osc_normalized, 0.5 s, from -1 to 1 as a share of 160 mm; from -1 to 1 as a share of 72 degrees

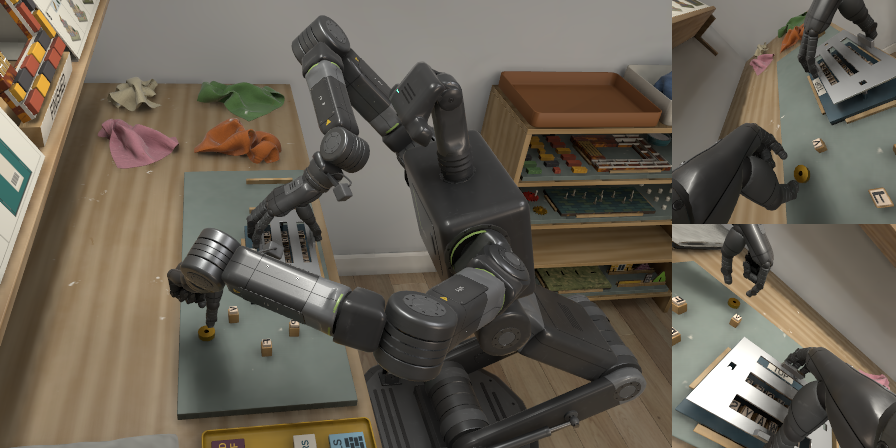R 439 3 84, 0 0 -100, 100 -2 0, 96, tips 8 -18 119, 22 104 123, 4 104 122, -14 103 119, -28 114 95. L 597 185 82, 0 0 -100, -26 97 0, 21, tips 15 -22 124, 15 -71 126, 6 -44 74, -10 -40 66, -22 -39 60. Base. Camera 592 1049 894, -19 -79 -58, -98 18 8

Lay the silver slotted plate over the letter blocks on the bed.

[-0.003, 0.001, -0.063, 0.003, 0.000, 0.000, -0.93, 0.000, 0.000, 0.000, 0.000, 0.000, 0.000, 0.000, 0.000, 0.000, 0.000, 0.000, 0.000, 0.000, 0.000, 0.000, 0.000, 0.000, 0.000, 0.000, 0.000, 0.000, 0.56, 0.000, 0.000, 0.000, 0.000, 0.000, 0.000, 0.000, 0.000, 0.000, 0.000, 0.000, 0.000, 0.000, 0.000, 0.000, 0.000, 0.000, 0.000]
